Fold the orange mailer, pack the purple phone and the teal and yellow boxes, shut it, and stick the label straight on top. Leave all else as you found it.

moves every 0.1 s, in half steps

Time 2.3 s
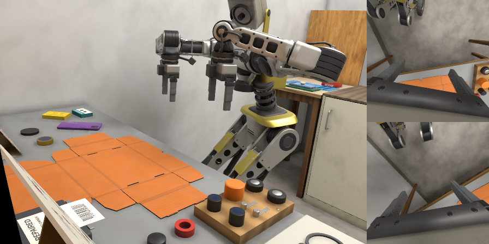C518 R485571545500600500529500404110e476528615 L527561485500600500530500404110e593523462

hold
R500494500 L500494500
R500480500e500482500 L500480500e500482500
R500464500e500464500 L500464500e500464500
R500456500e500456500 L500456500e500456500
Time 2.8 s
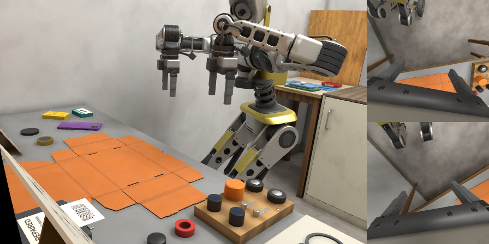C518 R485565545500600500529500404110e476524615 L527555485500600500530500404110e593519462

R500458500e500458500 L500458500e500458500
R500464500e500462500 L500464500e500462500
R500478500e500474500 L500478500e500474500
Le503490499
hold
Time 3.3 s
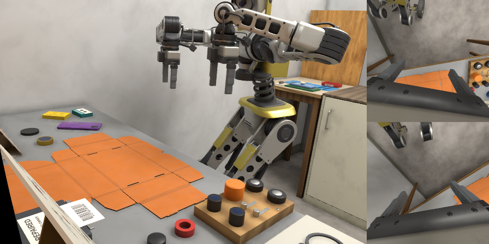C518 R485559545500600500529500404110e476516615 L527549485500600500530500404110e593511462

hold
hold
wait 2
L496502500499502502500
L488504497497506505500
L480504494497510508500
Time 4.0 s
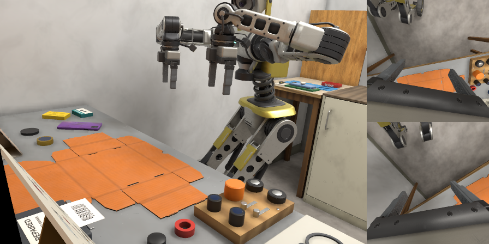C518 R485559545500600500529500404110e476516616 L525549485498600499527499404110e593511462

L472506492495514511500
L463508491492518516500
L457508489490524520500
L449506486486530522500
L440506485482534524500
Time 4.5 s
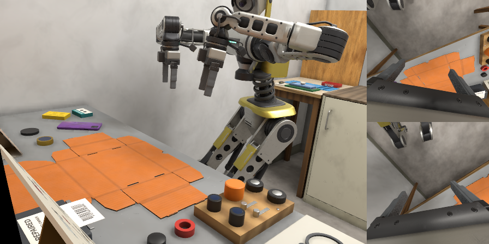C518 R485559545500600500529500404110e476516616 L513551482480598492505492400110e592510462

L433504486479540525500
L429500485475546527500
L424496489471550531500
L419490493465556532500
L417486499458562532500
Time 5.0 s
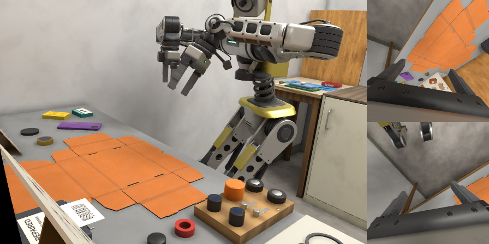C518 R485559545500600500529500404110e476516616 L492550479448584484464461415110e588508462

L416482508451568532500
L419478522446572532500e486508496
L423474534442574534500
L430472543438576536500
L440468545439570539500
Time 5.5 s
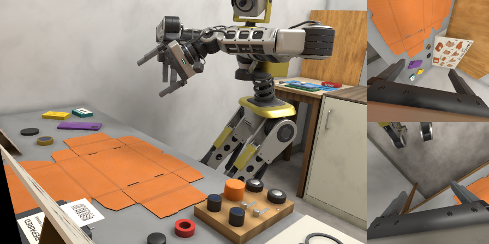C518 R485559545500600500529500404110e476516616 L471544487416554494447417484110e583509461

L456468536446558544500
L472470529452552545500
L486474529453552543500
L498468537443554544500
L506448547423556550500
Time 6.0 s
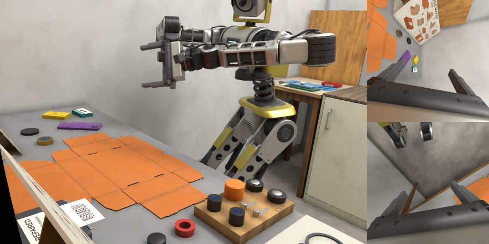C518 R485559545500600500529500404110e476516616 L466535497405519524495413549110e586513461

L511432553404556557500
L518434554394554560500
L526450552392552561500
L533470545391548558500
L536492537390546556500
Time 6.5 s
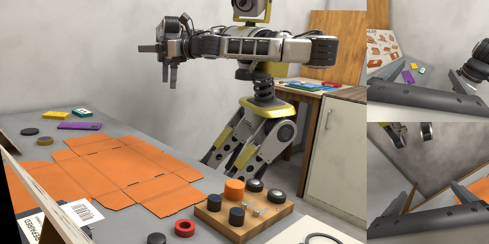C518 R485559545500600500529500404110e476516616 L472522510419511558558508581110e587515461

L537514531392550549500
L542540532397556538500
L545558529408560524500
L546568518418560514500
L546570503424558508500
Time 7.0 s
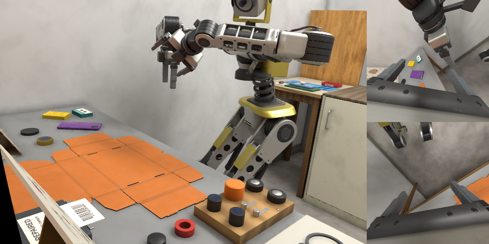C518 R485559545500600500529500404110e476516616 L484535517449551569571570501110e583513461

L545564486428554504500
L540558471433552500500
L536552459438548496500
L534542451444542495500
L530532446448538493500
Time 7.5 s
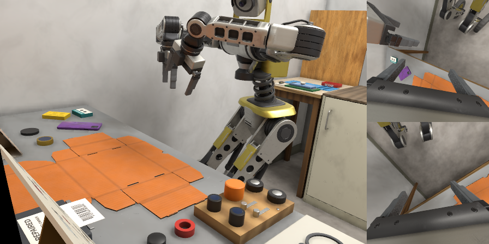C518 R485559545500600500529500404110e476516616 L495549506477587544556549433110e577509461

L526522445453534491500e477496502
R500500500 L522514448459530490500e480498501
L519508448463526488500e483498501
L518504454467522488500
L514502459473518490500
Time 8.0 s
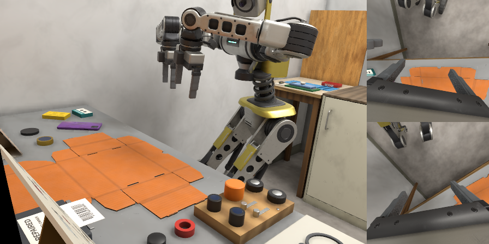C518 R485559545500600500529500404110e476516616 L500552492494599514538515409110e572508462

L511496464477516492500
L508496472481512493500
L507496478487508494500
L506498487491504496500
L502500494494502498500
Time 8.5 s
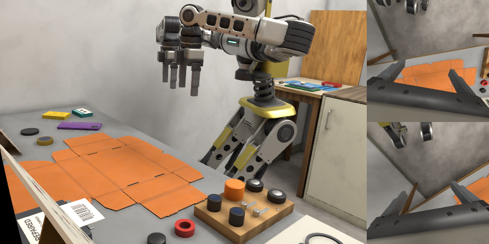C518 R485559545500600500529500404110e476516615 L502551486500600500530500405110e570507462

L501500498
hold
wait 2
B500500501
B500500507
B501500517
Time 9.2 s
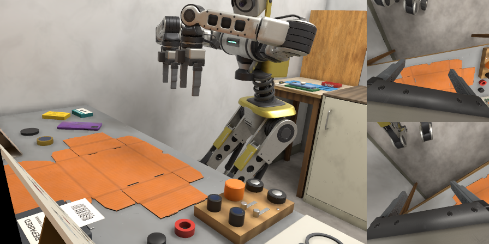C518 R486559544500600500531500405110e476516615 L504551485500600500531500405110e571507462

B502500528
R501500498 L501500498 B502500537
B502500546
B503500555
B503500562
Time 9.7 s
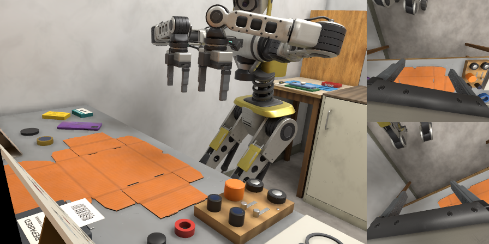C518 R494559528500600500547500412110e472516599 L522551474500600500547500412110e590507463

R501500498 B503500568
L503500499 B504500572
B504501575
B504501577
B504500578
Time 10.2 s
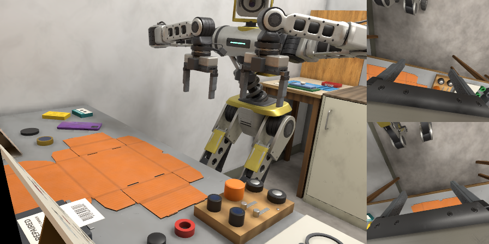C518 R514559507500600501570500428110e473516569 L557551463500600500570500429110e624507471

R500500500 B504500576
B504500573
B504500570
B503500565
B503500558
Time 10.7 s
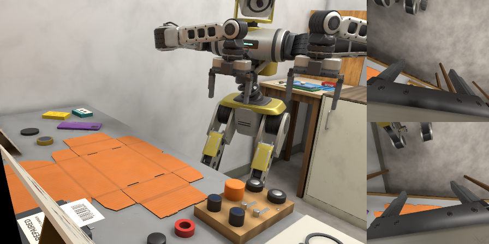C518 R537559493500600500586500450110e481516541 L590551462500600500587500450110e653507489

B503500550
L497500501 B502500541
R497500501 B501501531
B501501522
L498500499 B501500512
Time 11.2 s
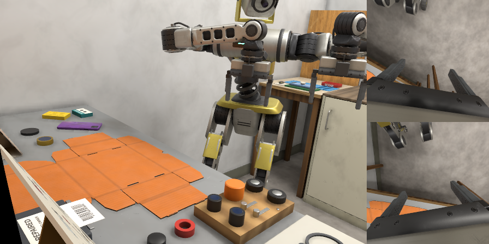C518 R549559489500600500592500461110e489516528 L605551465500600500592500461110e667507501

L497500498 B504499503
B514500499
B528500499
B542500500
B551500501
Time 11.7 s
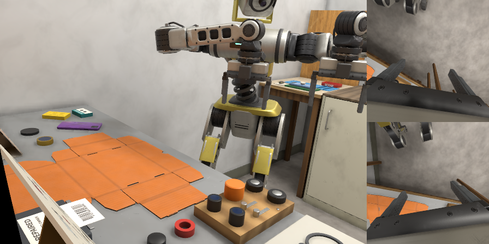C518 R543559476500600500592500461110e484516517 L600551452500600500592500462110e662507491

B557500501
B558500500
B554500500
B546500500
B535500500
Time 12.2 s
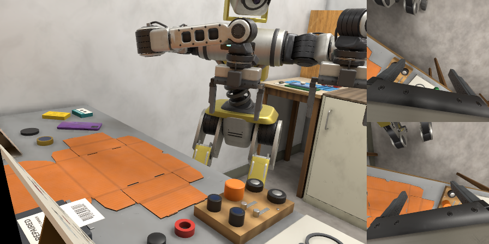C518 R532559449500600501592500461110e473516489 L588552425500600500592500462110e651507463

B522500500
B508500499
R501498503 B502500490
B502500476
B506500460
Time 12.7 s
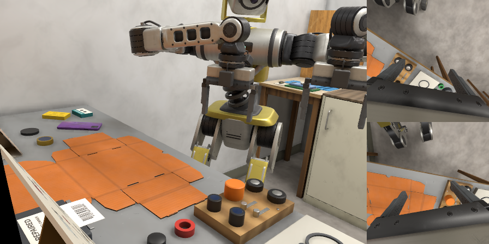C518 R526559446500600500590500457110e469516486 L581551419500600500590500457110e645507454

R496502500 L497500498 B509500447
B511499438
L497500501 B511499434
B511499433
B510500437
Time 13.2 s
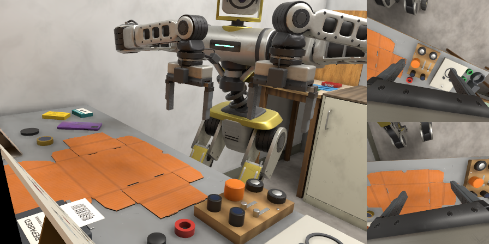C518 R499559450500600500577500436110e454516502 L546551411500600500577500437110e619507430

B509500445
B507500457
L503500499 B505500471
B502500486
R504498498 L503500499
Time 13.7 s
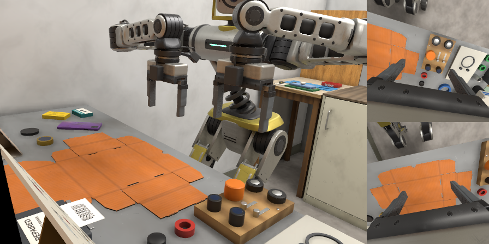C518 R487559455500600500569500428110e448516514 L529551410500600500569500428110e600507418

hold
R500500500
L500500500
hold
hold
R472512532498500499490 L480518520502502501490
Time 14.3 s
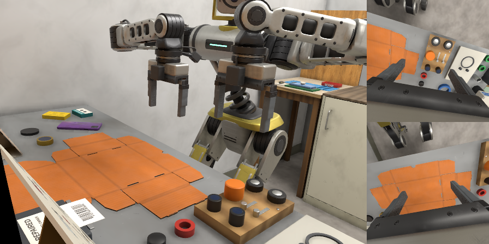C518 R488559455500600500569500428110e448516514 L530551410500600500569500428110e601507418

R444524564497502498481 L461538542503502502479
R434528576 L453544551502502501500
R438526574499502497490 L454542549502502504490
R438526574499502497500 L455544547502502504500
R435526575497502498490 L455544547503502502490
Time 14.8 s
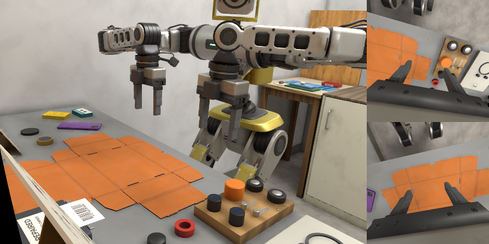C518 R471566474502600498568497426081e432522536 L518563422498600502568503427079e591509415

R435528575497502498500 L455544547503504502500e453504491
R438528574499502497491 L456544546502504504492e452506493
R439530573499502497500 L460548543502502504500e454514494
R443538566498502499500 L467556536e460516496
R460556548 L479562522
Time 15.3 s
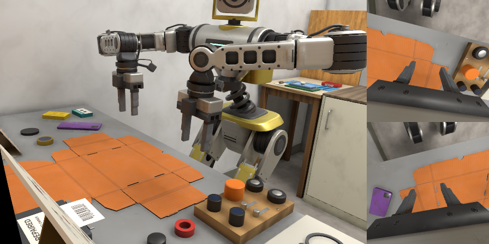C518 R454575494504600495566493425062e425526564 L507576435496600504566506425061e578511414

R479568525 L490560508502500501500
R492552509 L497542501
R496526502500500500497 L500520500
R499508502498502499497 L500506500
hold
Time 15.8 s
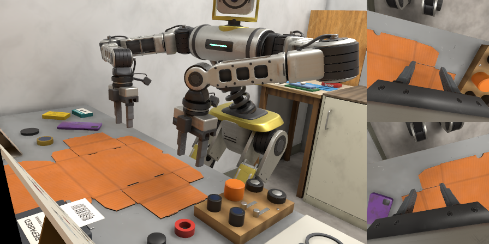C518 R451586498505600494566493425059e425531569 L505586436495600505566507425061e576515413

R500500500500500500500
hold
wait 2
R501536498 L502536501
R504568498 L502568501
R504558498 L502558501
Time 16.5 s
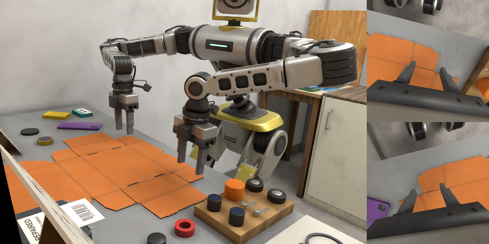C518 R451594498505600495566493425059e426534569 L506594436496600505566507425061e575519413

R503530499 L502532501
R501518498 L499518502
R500516500 L499516502
R500510500
L500512500
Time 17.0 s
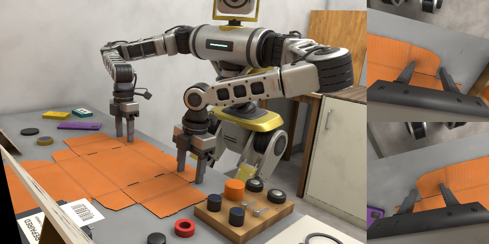C518 R452598497504600495566493425059e427536568 L506598436496600504566506425061e574521413

hold
hold
R503508495 L495508504
R507506493 L493506507
R509502489 L489502510503502502497
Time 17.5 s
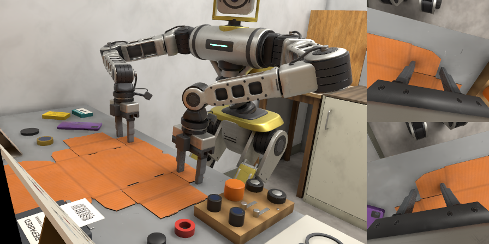C518 R452598497503600496566495425060e427536567 L506598436497600504566505425062e573521413

R511500486 L487500513
R508500491 L492500509502500504500
R506498494
R505494496 L496494507
R506488494 L496488507
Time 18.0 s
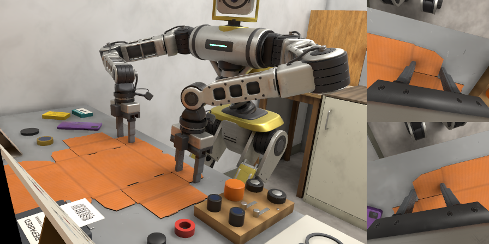C518 R453598496504600496566494425060e427537566 L504598437496600504566505425060e572521413

R506480494 L493480507
R507474493 L492474509
R509470489 L491470511
R511468486 L490468512
R514468485e498494492 L487468516e493480500
